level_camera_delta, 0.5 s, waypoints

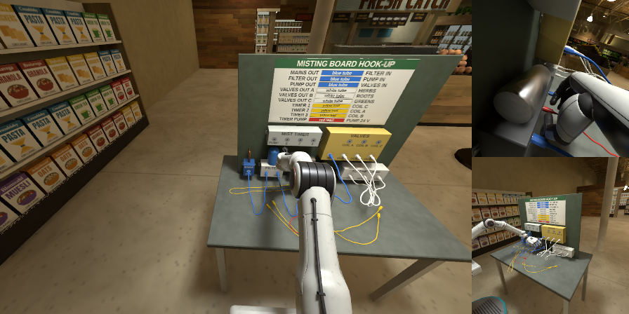R 449 726 780, 27 90 33, 96 -26 -9, 11, tips 25 44 154, 25 91 157, 9 61 105, -14 57 93, -30 56 84. Base. Camera 1584, 0 59 81, 100 0 0

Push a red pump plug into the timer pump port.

R490484442500500500510t499491501i499501500m500500500r500500500l500500500 B500501500
